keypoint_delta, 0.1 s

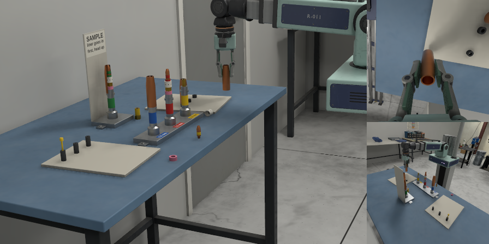R 126 448 2023, 0 100 0, -99 0 11, 26. Camera 1388, -1 29 96, 100 5 0

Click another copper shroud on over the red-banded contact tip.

R473460456476500506525500496
